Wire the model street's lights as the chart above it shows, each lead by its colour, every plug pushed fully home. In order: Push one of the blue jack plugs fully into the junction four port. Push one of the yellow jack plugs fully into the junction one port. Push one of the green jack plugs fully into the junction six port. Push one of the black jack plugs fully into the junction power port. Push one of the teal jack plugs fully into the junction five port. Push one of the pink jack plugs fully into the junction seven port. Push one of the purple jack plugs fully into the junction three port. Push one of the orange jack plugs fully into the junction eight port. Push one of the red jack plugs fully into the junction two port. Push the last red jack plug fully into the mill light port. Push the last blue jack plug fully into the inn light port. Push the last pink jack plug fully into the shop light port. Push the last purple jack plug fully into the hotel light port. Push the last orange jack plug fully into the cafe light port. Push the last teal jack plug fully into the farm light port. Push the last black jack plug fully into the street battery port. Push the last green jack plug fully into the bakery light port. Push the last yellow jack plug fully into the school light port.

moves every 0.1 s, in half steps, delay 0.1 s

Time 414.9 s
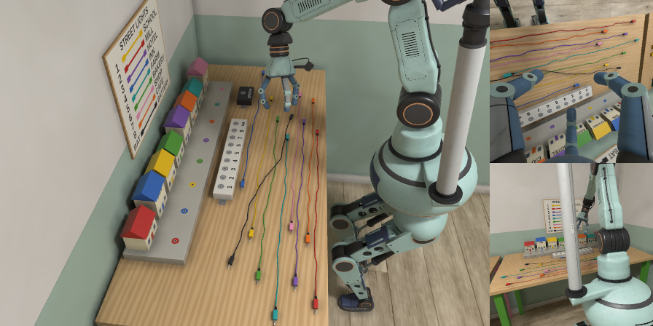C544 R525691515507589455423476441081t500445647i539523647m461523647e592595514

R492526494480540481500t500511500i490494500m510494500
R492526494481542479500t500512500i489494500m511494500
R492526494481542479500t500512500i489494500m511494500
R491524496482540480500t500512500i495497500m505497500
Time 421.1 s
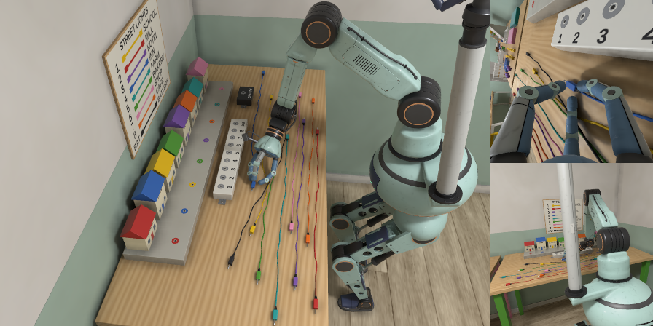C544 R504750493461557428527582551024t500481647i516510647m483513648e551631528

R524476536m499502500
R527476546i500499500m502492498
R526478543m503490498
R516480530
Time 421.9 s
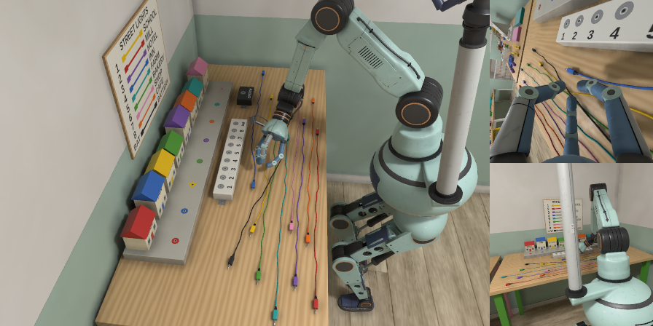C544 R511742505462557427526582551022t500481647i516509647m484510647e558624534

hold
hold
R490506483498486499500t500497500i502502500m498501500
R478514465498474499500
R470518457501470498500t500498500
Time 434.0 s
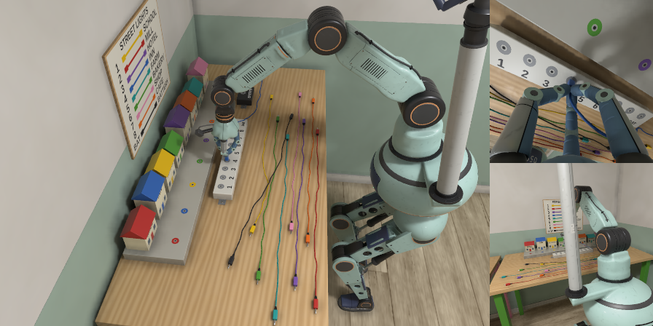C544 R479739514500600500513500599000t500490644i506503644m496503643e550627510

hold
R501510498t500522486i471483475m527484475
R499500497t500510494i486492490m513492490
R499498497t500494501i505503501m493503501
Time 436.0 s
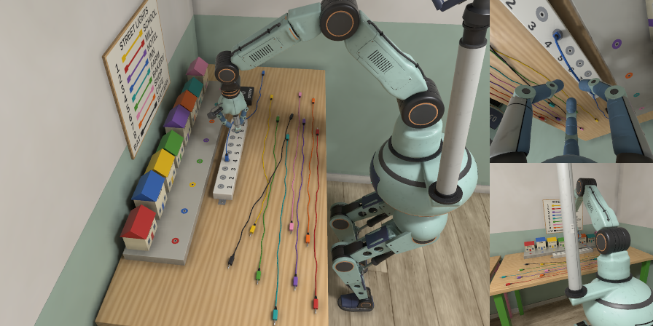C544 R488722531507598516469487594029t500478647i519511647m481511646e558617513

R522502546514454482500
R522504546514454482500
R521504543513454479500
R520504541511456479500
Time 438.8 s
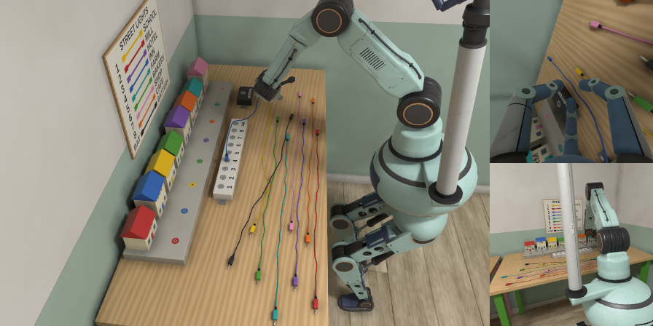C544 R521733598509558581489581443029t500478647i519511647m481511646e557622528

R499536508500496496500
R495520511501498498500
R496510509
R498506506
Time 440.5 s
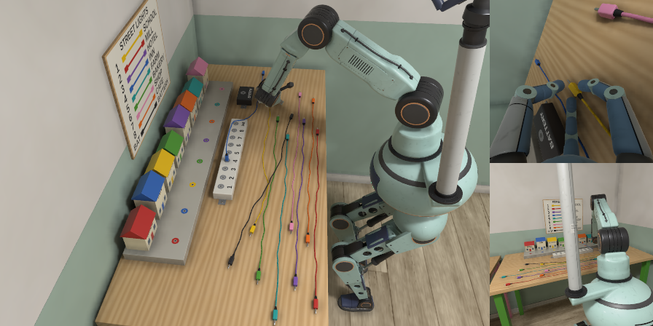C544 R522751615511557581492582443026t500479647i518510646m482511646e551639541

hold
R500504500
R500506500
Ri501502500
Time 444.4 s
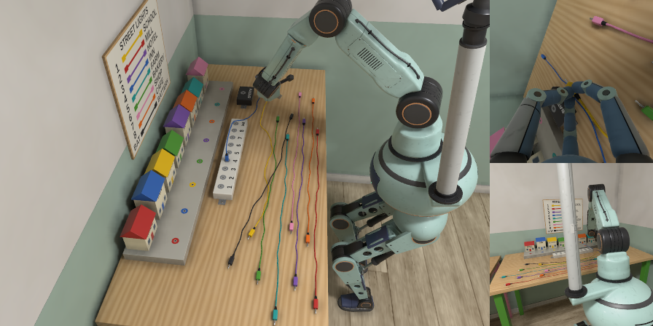C544 R520736600510565576491576436001t500497641i511503645m490502645e557625532

R484482385470502500500t500516489i464486469m536486469
R484482385467502502500
R482482385464500503500
R482482385462500502500
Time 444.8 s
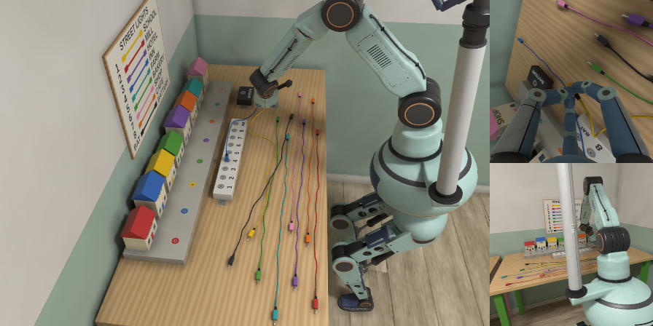C544 R516732574509580559490560421001t500497641i511503645m490502645e562615522

R482482385462500502500
R482482387460500503500
R484482387458500502500t500515490i463487468m536487468
R482482385458500502500
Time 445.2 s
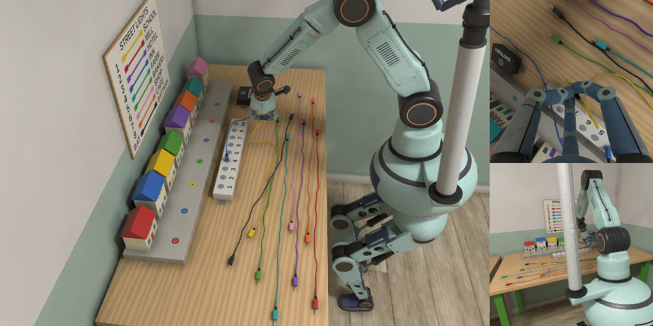C544 R512729548507593535489535407001t500497641i511503645m490502645e568609515

R482484385460500503500
R482482387460500503500
R482482385458500502500
R482484385458500502500t500514491
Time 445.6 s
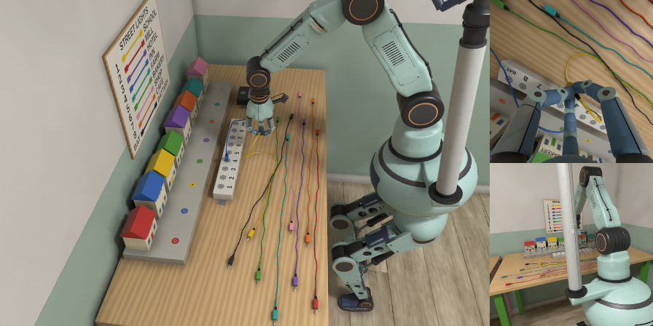C544 R509725522505600507489507401001t500497641i511503645m490503645e571606511

R482484387460500503500
R479484388462500502500
R467484391464500503500t500513491i464488469
R448484405464500503500t500513492i465488471m536488470
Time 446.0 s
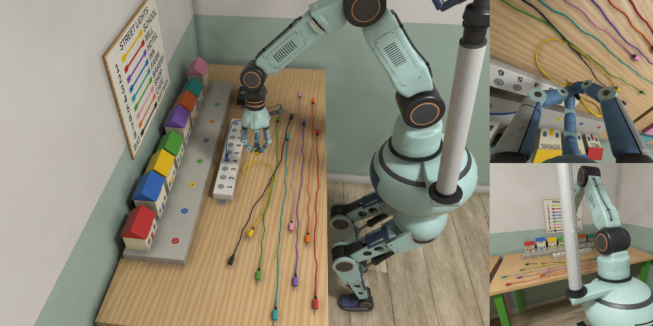C544 R504721496503598479489480403001t500497642i511503645m490503645e571606508

R419488445467500502500
R395498481469500502500t500512492i464488470
R399524504473500502500i465489472m534488472
R419548512478500502500
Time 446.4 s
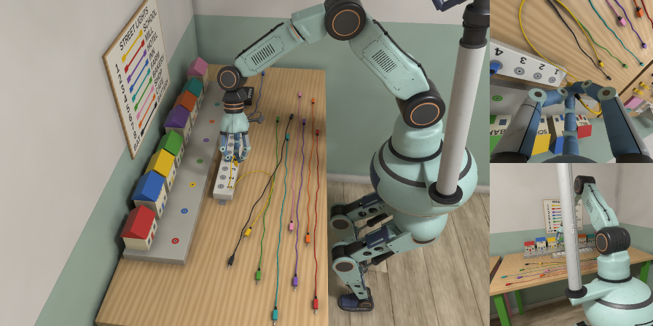C544 R486720485502591458489458410001t500497642i511503645m490503645e560615508

R452554511486502503500t500511493i466489473m534489473
R481550505
R492536499t500510494
R492524493
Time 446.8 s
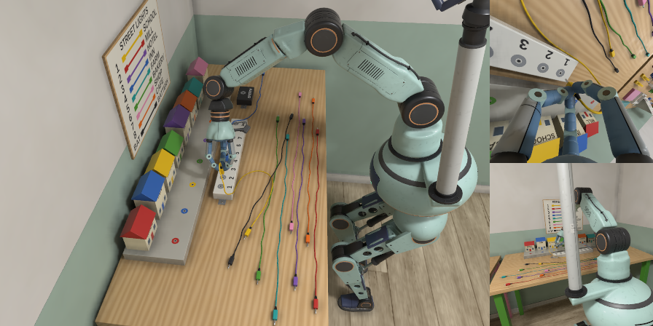C544 R477730486501587450489451414001t500497642i511503645m490503645e549628512

R494514493
R497506497t500509494i466490474m533490474
R498502499
hold
hold
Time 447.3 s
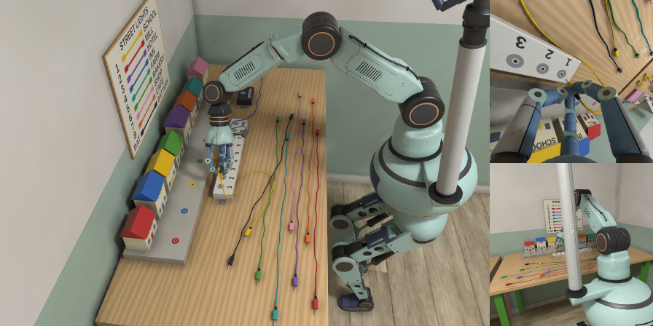C544 R476733485501587450489451414001t500496642i511503645m490503645e548631511

Rm534490473
R500502500499500502500i466490473m535489472
R502512501493502508500
R503520503488506513500m534490473
R503522503492506510500
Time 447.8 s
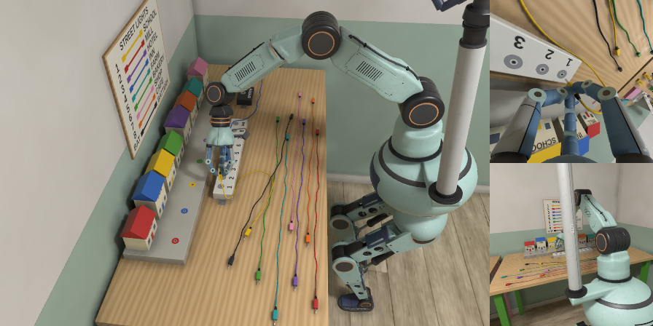C544 R476735485497585447490447416001t500496642i511503645m490503645e548630512

R501518503t500509495
R501514498m535490472
R497510497
R497508497m534490473
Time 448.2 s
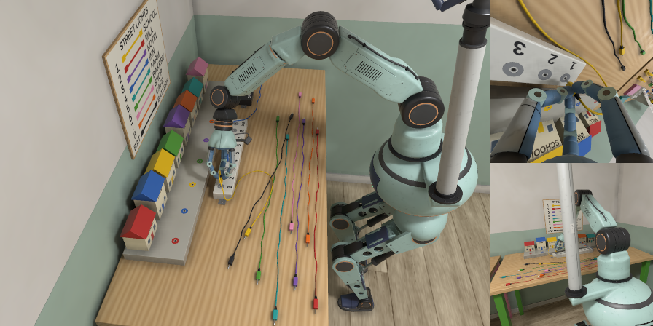C544 R476738485493583445490445417001t500496642i511503645m490503645e548631513

R497506497t500508495m534490474
R499504497i466491474m533491474
R500506500
R500508500
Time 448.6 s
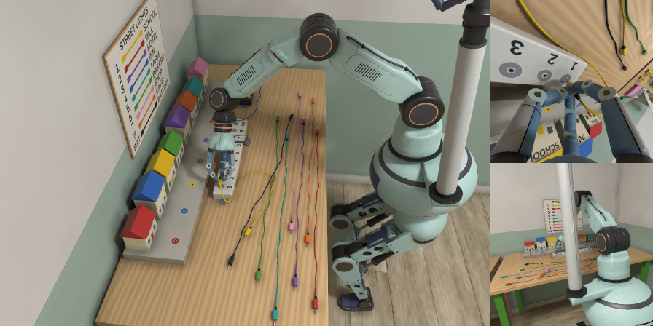C544 R475740485493583445490445417001t500496642i511503645m490503645e547632513

R500510500t500507496
R500512500
R502512501m534491474
R500510500
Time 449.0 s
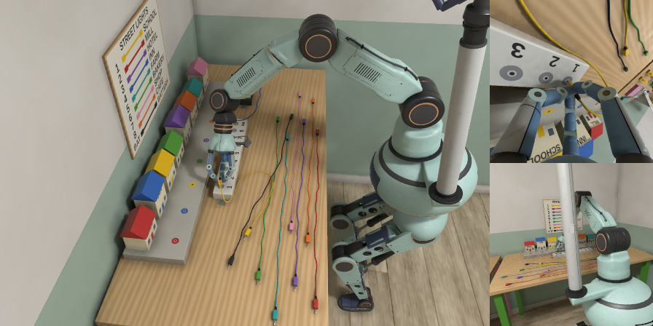C544 R475741485493583445490445417001t500496642i511504645m490503645e546633513

R500508500
hold
hold
R501504498507498499500t500503498i482493489m518493489
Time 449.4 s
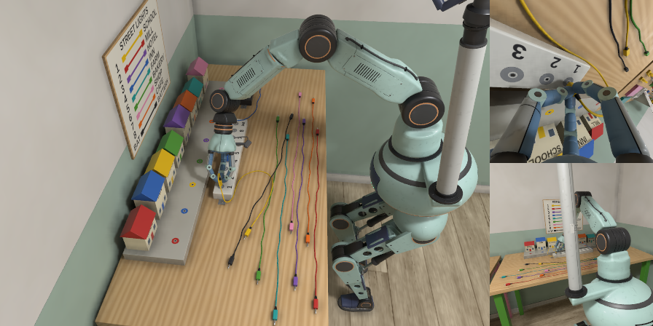C544 R475742485493583445490445417001t500496642i511504645m490503645e546633513

R502502496516498498500t500499500i499500500m501500500
R500500494528500496500t500498500i501501500m498501500
R500500494539502494500t500496500i503502500m497502500
R499498491545500495500t500491502i504503500m496504500
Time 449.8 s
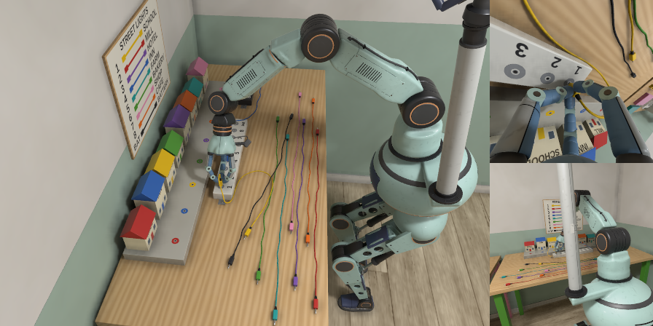C544 R476742485495591458489458410006t500495642i513505646m487504646e547632510

R498496488550500495500t500490503i505505501m496505501
R496496488547500496500t500492503i502503501m497505501
R496498488538500496500t500495503m499502501
R497498490525502497500t500497501
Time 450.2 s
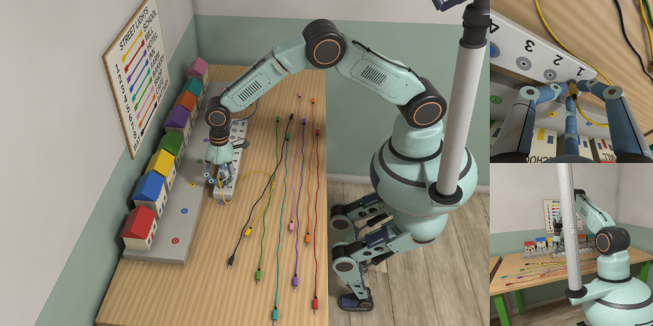C544 R475741483499600491488491401020t500484645i517509646m484509646e548630500

R498498495513502499500t500498501i500501500
R501500498506500500500
hold
Rt500499500
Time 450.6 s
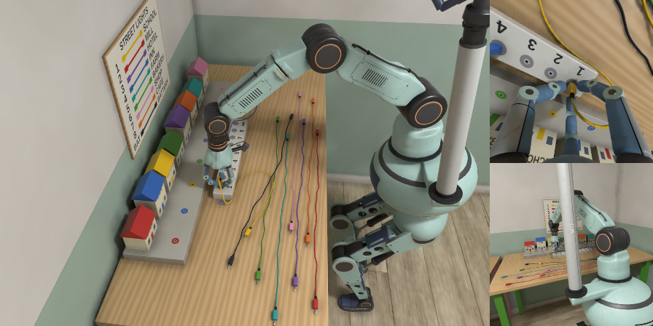C544 R475741483500600500488500401022t500482647i517510646m484509647e547631496

hold
R500496500t500505500i496498500m505498500
R499482502t500505500
R499470502t500505500i496498500m505497500
R499478502t500505500i496498500m505497500
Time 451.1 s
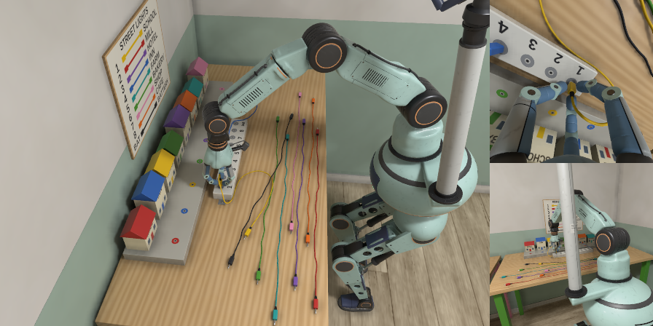C544 R475740483500600500488500401016t500485647i514508646m487508647e548631496

R502492501499500497500i496498500
R500500500t500503500i496498500
R500502500500500500500t500505498i494496497m507496496
R500504500t500501500i498499500m501500500
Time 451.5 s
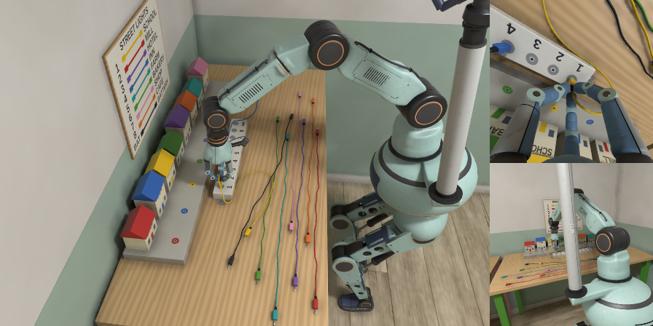C544 R475737483500600500488500401006t500490647i510506647m491505647e549629496

R500506500
R500510500
R500512500t500499500i499499500
R500516500
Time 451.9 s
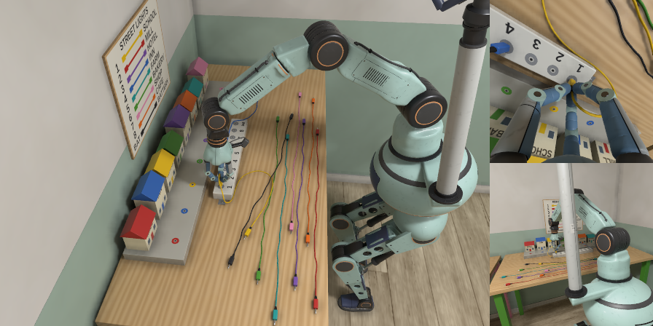C544 R475738483500600500488500401004t500490647i509506647m491505647e548630496

R500520500
R502520501
R504522502t500501500i498500501
R503516503
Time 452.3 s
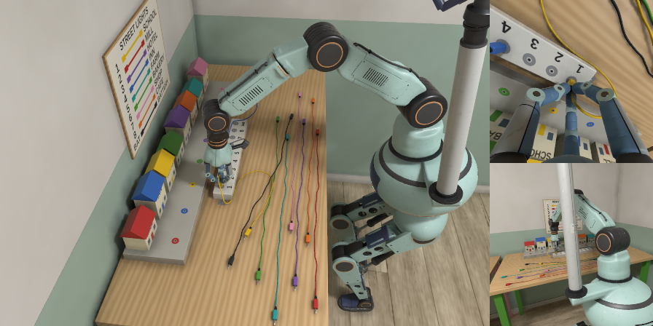C544 R475739483500600500488500401005t500489647i509505646m491505647e548631496

R500518504m500501500
R498518504i499500500
R497518503
Rm501500500
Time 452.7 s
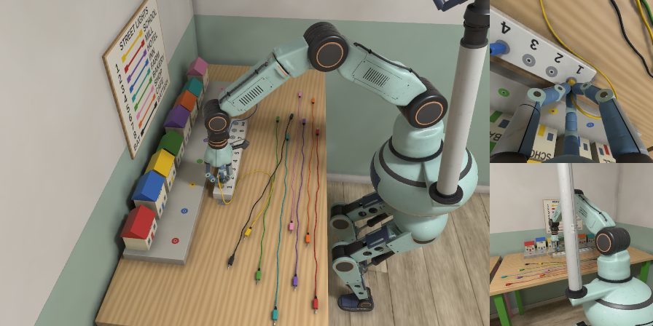C544 R475739483500600499488499401005t500490647i508505646m490505647e548631496

R497518501t500501499m501500500
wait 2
Ri498500501
Ri499500500
R499516502t500502499i498499499m502499499
R499506502t500501500i499500500m501500500
R499498502t500499500i501501500m499501500
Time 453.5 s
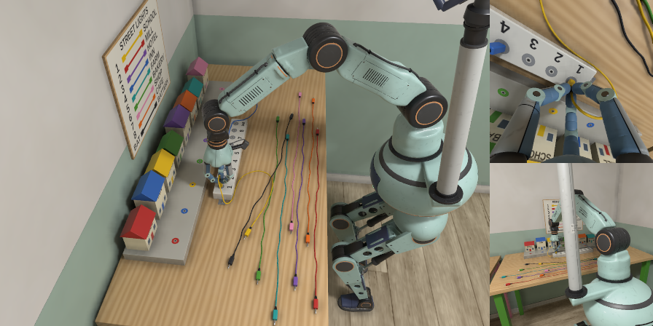C544 R475739483500600499488499401004t500490646i509505646m491505646e548631496

R499494502t500496500i503502500m497502500
R500494500t500494500i504502500m495502500
Rt500490500i509505500m491505500
Rt500492500
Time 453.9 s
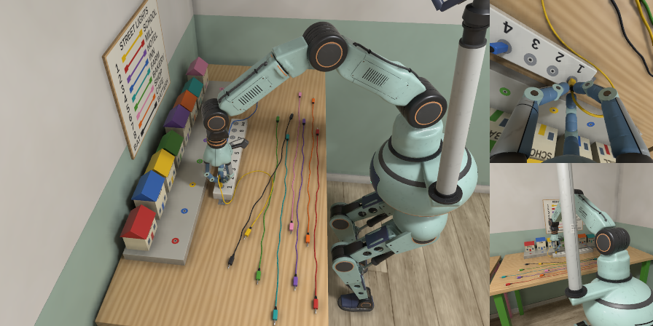C544 R475738483500600500488500401011t500486646i512506646m489506646e548630496

Ri505503501m495504501
hold
R500496500
R502480501m499500500
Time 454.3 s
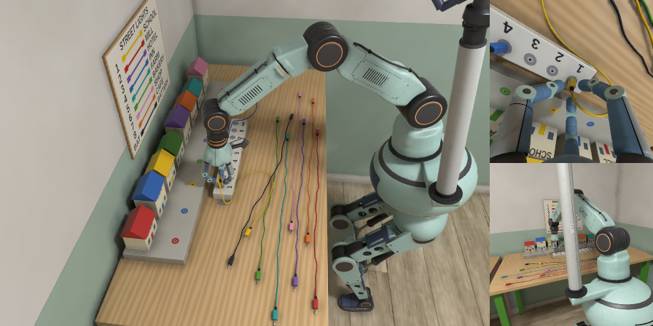C544 R475738483500600500488500401027t500478646i519510647m482511647e548630496

R503462503
R509442515503500499500
R521428533507500499500
R540442560514500497500
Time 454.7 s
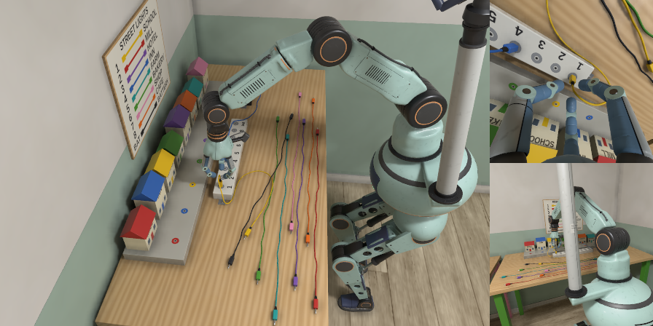C544 R476730484500600501488501401027t500478647i519510647m481511647e551626497

R555466583523500496500
R563488595532500496500
R566502598536500495500
R565508596539502494500
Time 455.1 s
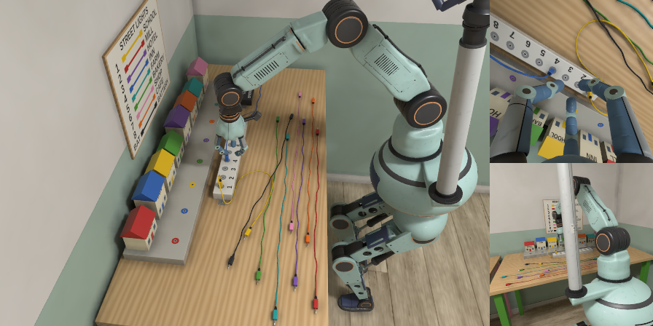C544 R487722501502599517488517402028t500478647i519510647m481511647e560615501

R565508596542502493500
R564508598542500493500
R564510598542500493500
R566510598544500494500
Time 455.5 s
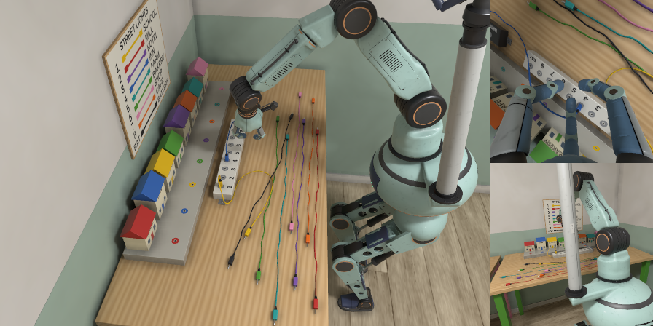C544 R502723523505590544489544411028t500478647i519510647m481511647e565611503

R566510598542500493500
R566514598539500494500
R563522595536502495500
R555542581532502496500
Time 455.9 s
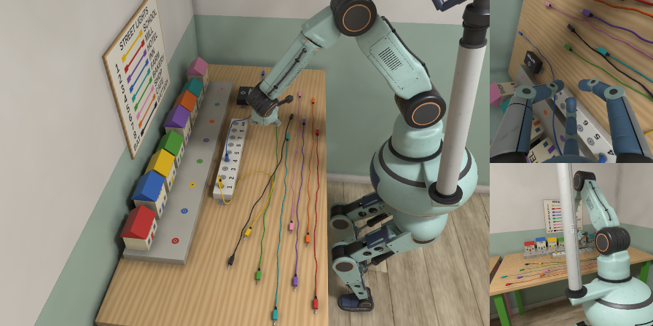C544 R516724546509573568491569428028t500478647i519510647m481511647e565611506

R541560562528500496500
R521562533516498498500
R510556513509500499500
R501538509
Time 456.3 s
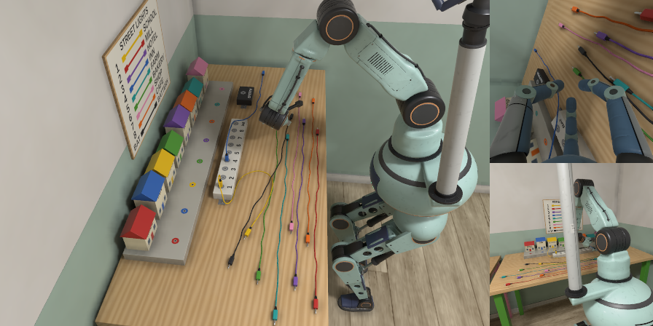C544 R525735560510559580493581442028t500478647i519510647m481511647e556619509

R495522511
R498512510
R500504506
R499502502
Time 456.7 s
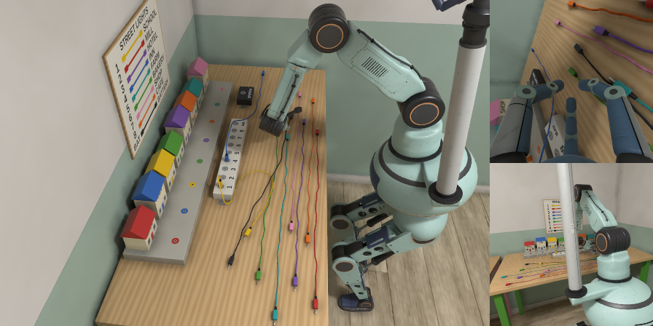C544 R525740562511557581492582444028t500478647i519510647m481511647e552625510

hold
hold
hold
R503512529m501500500
R506524559
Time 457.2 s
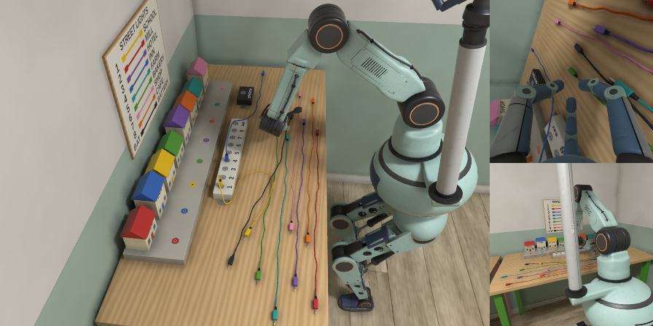C544 R525741562511557581492582443028t500478647i519510647m481511647e552625510

R509528568498498499500
R508526564
R506526539
R502524516
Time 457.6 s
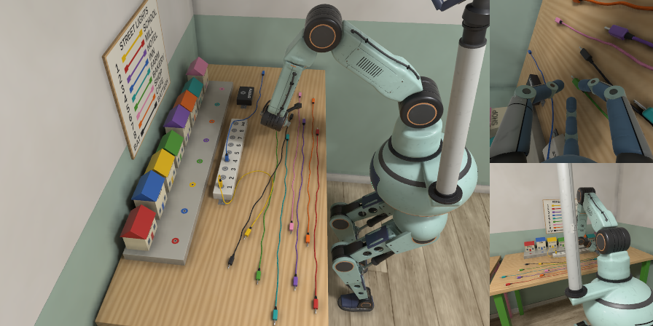C544 R526746575510558581493582443027t500478647i519510647m482511647e550629518

R501520503
R500516500
R500508500
hold
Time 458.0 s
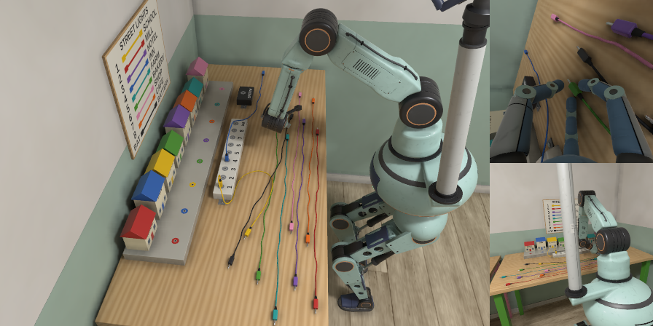C544 R527751577510558581493582443026t500478647i519510647m482510646e548632520

Ri500502500
hold
R500502500t500505500i495499500m504499500
R501502498
Rt500505500m504499500
R499502497t500505500i495499500m504498500
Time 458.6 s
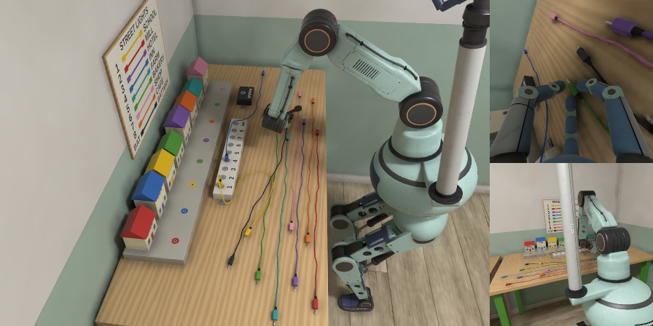C544 R527751577510558581493582443020t500482647i516508647m484508646e548633520

R500504496t500505500i496498500m504498500
Rt500505500i496498500m504498500
Rt500502499i496499498m504499498
Rt500511493i484493490m516493490
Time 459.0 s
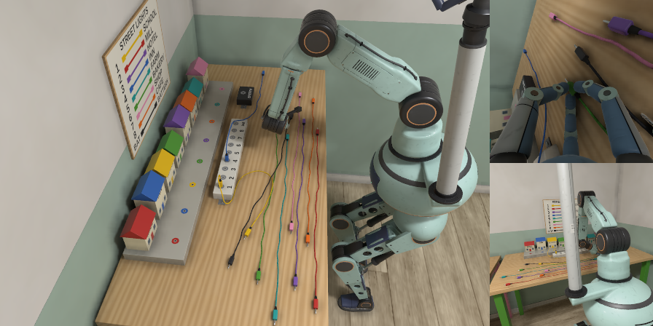C544 R527752577510558581493582443011t500488647i513505647m487506647e547633520

Rt500519488i473487480m526487481
R500494500t500521485i468484473m531484474
R500486500t500521484i464483467m535483467
R500474500t500519486m535484468
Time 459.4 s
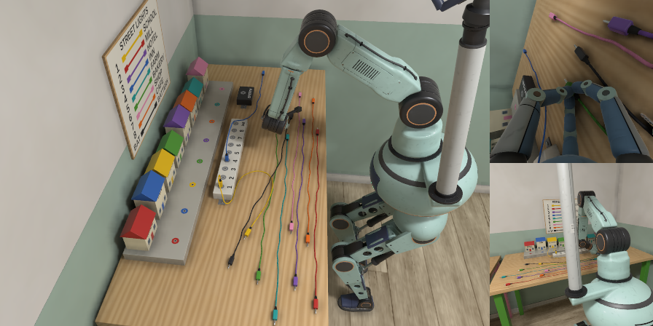C544 R527751577510558581493582443002t500496642i511503645m489503645e548633520

R500464500
R500460500
R500464500i465485468
R500476500
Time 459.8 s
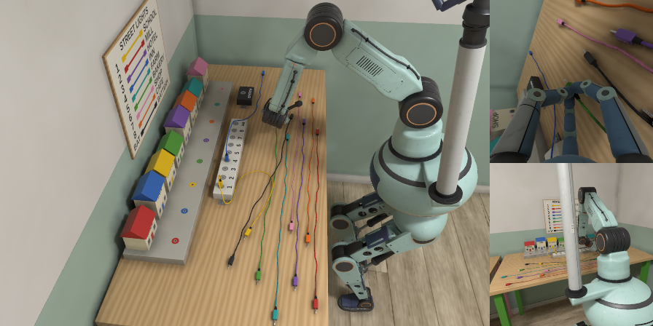C544 R527744577510558581493582443001t500496641i510502645m489502644e551627519

R500488500
hold
Rt500518487i464485467m536485468
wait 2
R494486489497500501500
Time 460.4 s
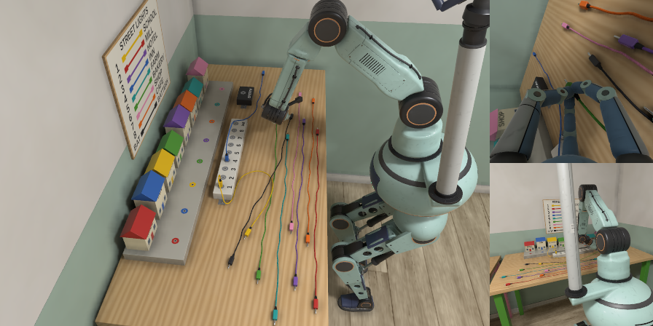C544 R527741577510558581493582443001t500496641i510502645m489502644e553624519

R489472474491500501500
R481464451476500501500
R475460436462500504500
R471460430453500504500
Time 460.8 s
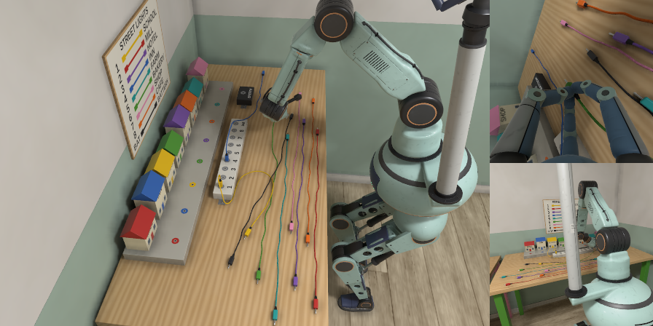C544 R524736570510565576493576436001t500496641i510502645m489502644e558618516

R471464434450500505500t500517488i464486467m537486468
R471466438450500505500
R473472444451500504500
R474472446451500504500
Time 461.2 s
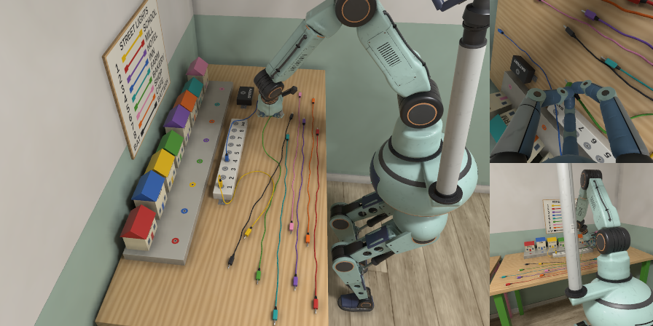C544 R518729555507587549490549414001t500497641i510502645m489503644e569608514

R473474450451502504500
R466474451450502505500i463486466m537486467
R457476457448500505500
R447478465446500506500
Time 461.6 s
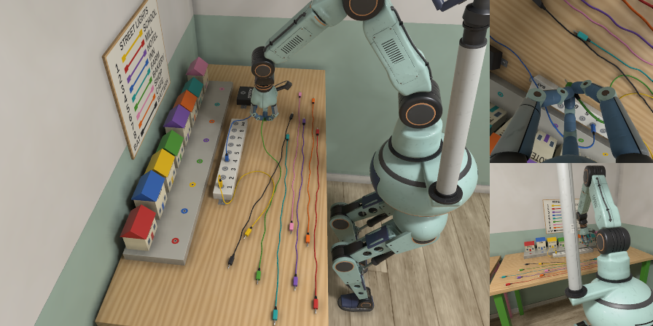C544 R512723542504599515488515402001t500497641i510502645m489503644e573605516

R436484478446500506500t500516489
R424492495448500507500
R418502510448500507500
R420524517448500505500
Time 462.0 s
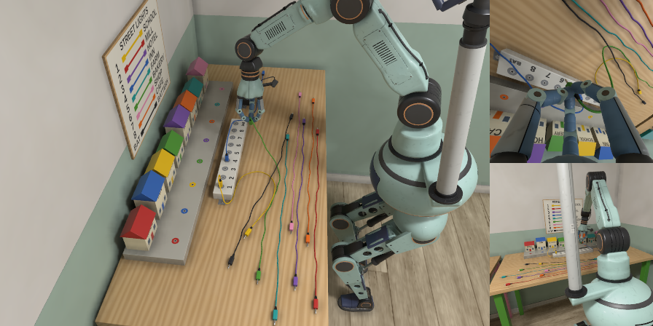C544 R498719536500597476488477403001t500497641i510502645m489503644e566612524

R430548519455500505500t500515490i462486465m538486466
R456558512470500505500
R483552504t500520485i465483468m535483469
R494536498
